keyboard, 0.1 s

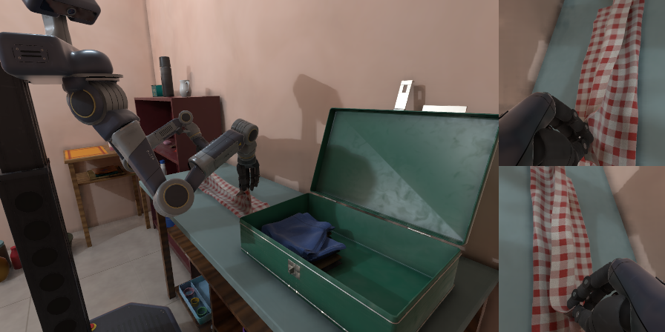R -30 346 901, -1 99 -14, 5 14 99, 0, tips 16 47 121, 26 53 125, 4 54 125, -13 47 122, -28 50 109. L -229 342 1209, -14 99 4, -95 -14 28, 0, tips 15 -51 120, 22 -55 125, 4 -52 124, -13 -49 121, -28 -51 109. Base. Camera 450, -1 28 96, 100 3 0

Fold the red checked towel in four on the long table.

R> d1 f3 w1 k1 L> d1 f4 w1 j1
